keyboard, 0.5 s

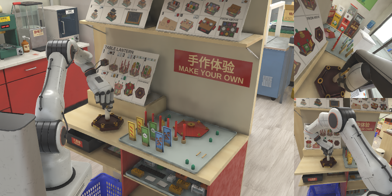R -224 723 1561, 4 100 3, 70 -1 -71, 9, tips 21 45 177, 22 87 179, 9 64 89, -15 61 79, -31 60 72. Base. Camera 831, 0 39 92, 100 0 0

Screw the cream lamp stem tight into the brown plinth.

> e7 z8 thumb -1 -11 1 index -1 11 1 middle 0 0 1
